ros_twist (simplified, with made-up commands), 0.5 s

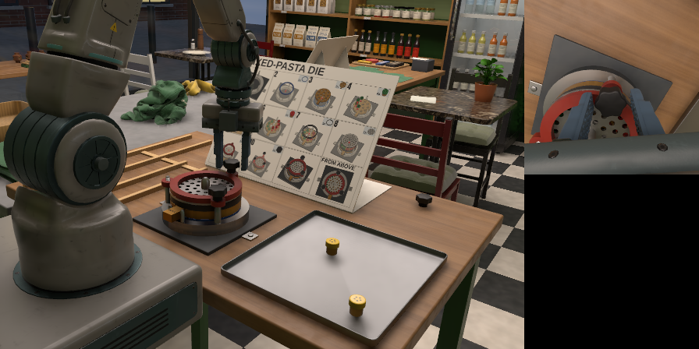R 446 67 99, 0 1 -100, 47 -88 -1, 41. Base. Camera -252 -549 437, 74 57 -36, 62 -78 3

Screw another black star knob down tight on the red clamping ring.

twist: {linear: {x: -0.001, y: 0.000, z: -0.001}, angular: {x: 0.01, y: -0.01, z: 2.23}}
gripper: {position: 0.041}
cmd_vel: {linear: {x: 0.000, y: 0.000}, angular: {z: 0.000}}
